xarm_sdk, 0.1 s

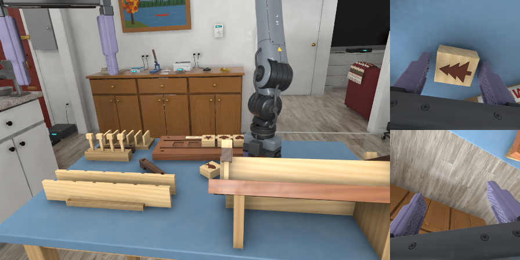R 317 46 1227, 0 0 -100, 0 100 0, 94. L 202 489 866, 0 -1 -100, 94 33 0, 74. Base. Camera 680 42 1263, -83 41 -37, 46 89 -5
right.set_servo_cartesian([317.0, 46.3, 1226.6, -180.0, 0.0, -180.0])
right.set_gripper_position(850)
left.set_servo_cartesian([201.9, 488.8, 865.9, -179.9, 0.6, 109.4])
left.set_gripper_position(672)
base.move(0.0, 0.0, 0.0)

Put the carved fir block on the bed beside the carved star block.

right.set_servo_cartesian([317.1, 46.5, 1226.7, -180.0, 0.0, -180.0])
left.set_servo_cartesian([202.0, 488.9, 864.4, -179.9, 0.6, 109.4])
left.set_gripper_position(311)
base.move(-0.1, 0.0, 0.0)
